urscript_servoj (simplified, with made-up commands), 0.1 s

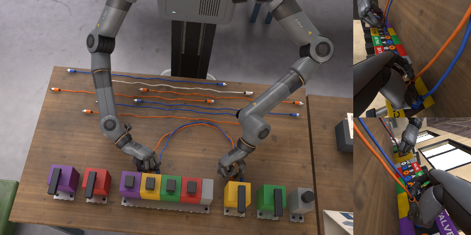R joints 23 32 -31 67 -54 33 52, 665 -109 42, 66 30 -69, 11 87 49, 0, tips 15 34 107, 25 56 109, 6 45 63, -14 43 56. L joints 38 58 -61 99 37 -28 -33, 658 194 43, 68 24 -69, -17 97 17, 1, tips 16 -33 107, 25 -57 109, 6 -45 63, -13 -42 57. Torso joints 709. Base. Camera 992 -3 1234, -43 -2 -90, -10 99 2
right: servoj([0.3975, 0.5598, -0.5424, 1.1694, -0.9440, 0.5701, 0.9042])
right: rq_move(254)
right: set_thumb([0.015, 0.034, 0.107])
right: set_index([0.025, 0.056, 0.109])
right: set_middle([0.006, 0.045, 0.063])
right: set_ring([-0.014, 0.043, 0.056])
left: servoj([0.6590, 1.0180, -1.0680, 1.7345, 0.6433, -0.4940, -0.5825])
left: rq_move(251)
left: set_thumb([0.016, -0.033, 0.107])
left: set_index([0.025, -0.057, 0.109])
left: set_middle([0.006, -0.045, 0.063])
left: set_ring([-0.013, -0.042, 0.057])
set_torso([0.709])
set_base([0.000, 0.000, 0.0000])

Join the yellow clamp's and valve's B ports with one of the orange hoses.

right: servoj([0.4169, 0.5500, -0.5423, 1.1437, -0.9389, 0.5759, 0.8972])
right: set_thumb([0.026, 0.064, 0.085])
right: set_index([0.023, 0.027, 0.081])
right: set_ring([-0.014, 0.043, 0.057])
left: servoj([0.6630, 1.0044, -1.0663, 1.7176, 0.6399, -0.4975, -0.5797])
left: rq_move(255)
left: set_thumb([0.020, -0.050, 0.099])
left: set_index([0.023, -0.040, 0.097])
set_base([0.000, 0.000, 0.0004])
